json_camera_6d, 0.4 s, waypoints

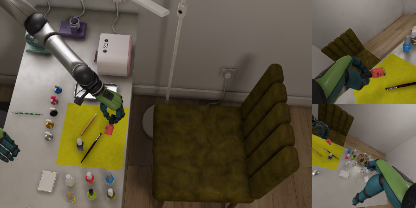R -492 126 1292, -7 51 86, 92 37 -15, 96, tips 15 -12 123, 21 106 124, 4 106 125, -13 107 122, -28 104 102. L -170 57 1603, -3 65 76, -96 -22 16, 13, tips 15 -32 124, 23 -60 125, 7 -59 125, -10 -43 56, -22 -41 51. Camera 1509, 6 -51 -86
{"right": {"position": [-0.492, 0.126, 1.292], "rotation": [0.393, -0.777, 0.491, 0.917, 0.369, -0.150], "gripper": 0.096, "thumb": [0.015, -0.012, 0.123], "index": [0.021, 0.106, 0.124], "middle": [0.004, 0.106, 0.125], "ring": [-0.013, 0.107, 0.122], "little": [-0.028, 0.104, 0.102]}, "left": {"position": [-0.170, 0.057, 1.603], "rotation": [-0.272, 0.725, -0.633, -0.962, -0.223, 0.157], "gripper": 0.013, "thumb": [0.015, -0.032, 0.124], "index": [0.023, -0.060, 0.125], "middle": [0.007, -0.059, 0.125], "ring": [-0.010, -0.043, 0.056], "little": [-0.022, -0.041, 0.051]}}

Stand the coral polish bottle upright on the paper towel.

{"right": {"position": [-0.492, 0.126, 1.292], "rotation": [0.393, -0.777, 0.492, 0.917, 0.369, -0.150], "gripper": 0.096, "thumb": [0.015, -0.012, 0.123], "index": [0.021, 0.106, 0.124], "middle": [0.004, 0.106, 0.125], "ring": [-0.013, 0.107, 0.122], "little": [-0.028, 0.104, 0.102]}, "left": {"position": [-0.217, 0.055, 1.582], "rotation": [-0.379, 0.904, -0.195, -0.910, -0.327, 0.255], "gripper": 0.000, "thumb": [0.017, -0.046, 0.120], "index": [0.023, -0.053, 0.123], "middle": [0.006, -0.053, 0.122], "ring": [-0.011, -0.043, 0.055], "little": [-0.021, -0.041, 0.051]}}
